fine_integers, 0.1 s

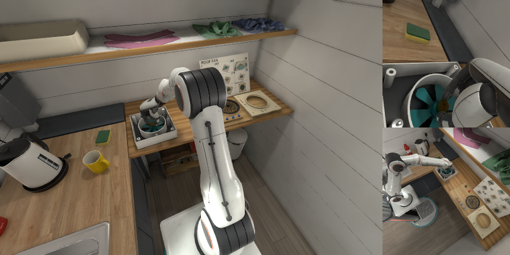R 715 85 68, 0 1 -100, 74 68 0, 14, tips 18 43 176, 25 93 177, 10 63 99, -14 58 89, -31 58 80. Camera 16 125 725, 63 -27 -73, -40 -92 0
71490,8548,6827,-12632,-28693,-46,1393,1792,4296,17604,2459,9299,17750,959,6339,9907,-1409,5845,8852,-3093,5769,8000

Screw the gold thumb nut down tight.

71503,8573,6853,-12633,-28698,-43,478,92,5096,17604,3959,8499,17750,956,6331,9866,-1414,5846,8872,-3028,5775,7950
